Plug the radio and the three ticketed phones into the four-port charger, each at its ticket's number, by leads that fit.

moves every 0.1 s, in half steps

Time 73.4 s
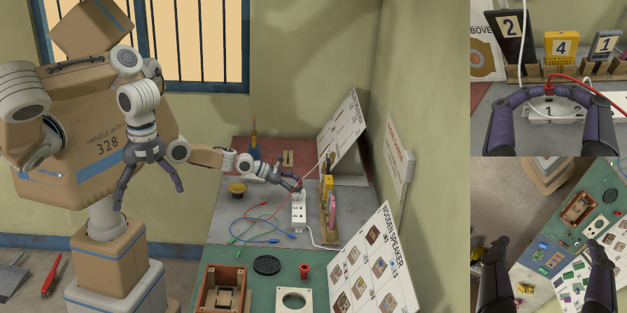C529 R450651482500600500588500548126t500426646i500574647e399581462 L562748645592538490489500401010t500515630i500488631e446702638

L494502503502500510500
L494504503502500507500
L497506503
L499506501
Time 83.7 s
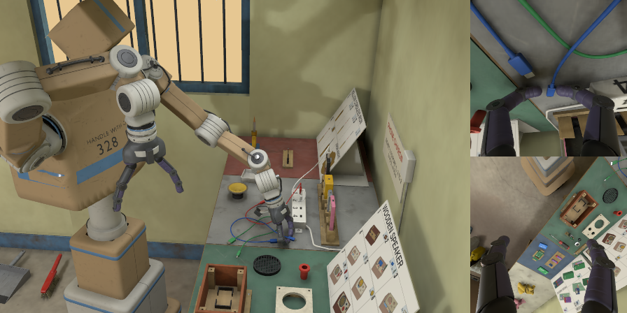C529 R450651482500600500588500548126t500426646i500574647e399581462 L544764584535593485539500592020t500519630i500483630e478682631

L493496496500544500500t500500501i500498501
L496498499500528500500
hold
hold
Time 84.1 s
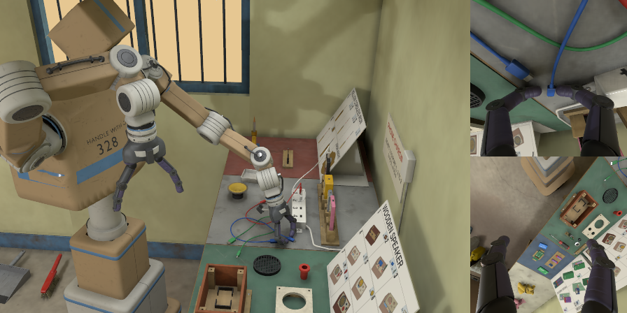C529 R450651482500600500588500548126t500426646i500574647e399581462 L544764584532593480554500584020t500519630i500482630e480680632

Lt500496501i500504501
Lt500495500
Li500505500
L497500503t500497500i500505500
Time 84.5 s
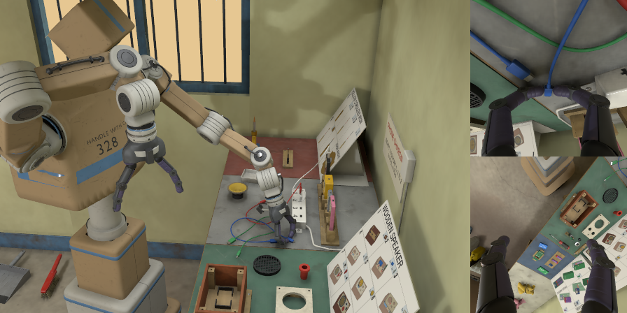C529 R450651482500600500588500548126t500426646i500574647e399581462 L544764584532593480554500584012t500514630i500486630e480680632

Lt500497500i500505500
Lt500502500i500500501
Lt500497498i500508496
Lt500492494i500516490
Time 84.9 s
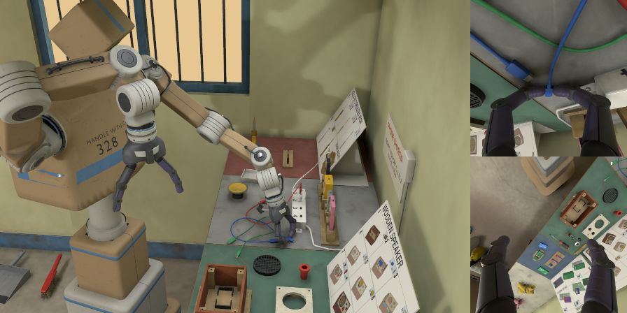C529 R450651482500600500588500548126t500426646i500574647e399581462 L544764584532593480554500584009t500514629i500489630e480680632

L496498502t500487491i500521485
L497488500t500489494i500517489
L497476500i500517490
L497466500501506499500t500493497i500511494
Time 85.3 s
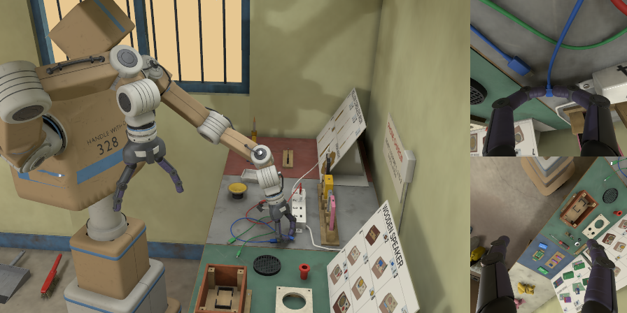C529 R450651482500600500588500548126t500426646i500574647e399581462 L544762584532593480555500584007t500513629i500489630e480680633

L497460500503514497500t500494498i500509496
L497460500508526494500
L497460497514538491500t500494497i500511494
L497462497516546488500i500510494
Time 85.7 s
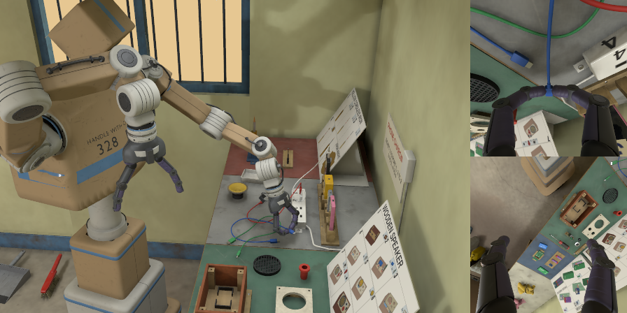C529 R450651482500600500588500548126t500426646i500574647e399581462 L544755583532592480568492573007t500513629i500489630e481678637

L497466497516550488500
L497466497516552488500i500511494
L496466496516552488500i500510494
L496470496516550488500t500493496i500512493
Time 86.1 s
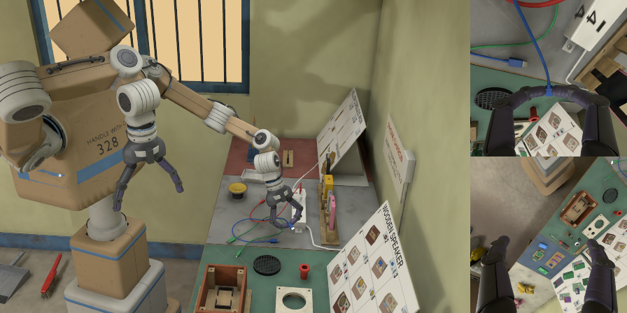C529 R450651482500600500588500548126t500426646i500574647e399581462 L543748582533592479589478540007t500513629i500489630e484674640

L496470496515550486500t500494497i500511494
L497470494516550485500
L497472494516550485500t500492496i500513492
L495470493516550485500t500495497i500510494
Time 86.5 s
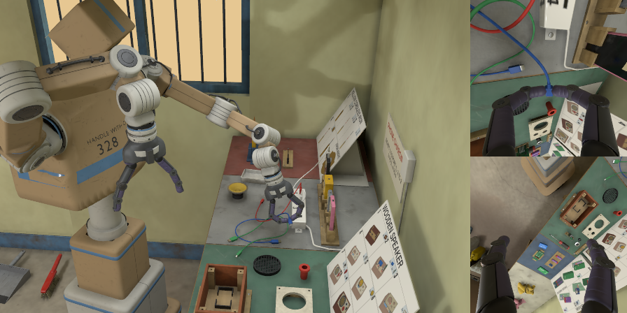C529 R450651482500600500588500548126t500426646i500574647e399581462 L543742581535591477593463497007t500513629i500489630e487670642

L495472493515550486500t500494497i500511494
L495472490516550485500t500495497i500510494
L495472490518548484500t500493496i500512492
L494474492518550484500t500494497i500511493
